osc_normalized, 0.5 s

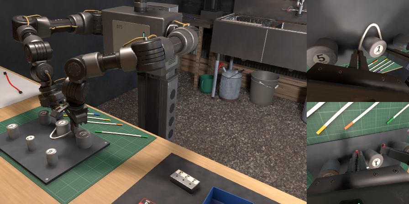R 547 -54 895, -1 30 -95, -2 95 30, 5. L 559 39 894, -9 -29 -95, -30 -91 30, 5. Base. Camera 1181 798 1497, -75 -48 -46, -54 84 2

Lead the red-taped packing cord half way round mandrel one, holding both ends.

[-0.147, 0.119, -0.062, 0.179, -0.018, -0.281, 0.99, -0.170, -0.073, -0.058, -0.177, 0.035, 0.281, 0.99, 0.000, 0.000, 0.000]
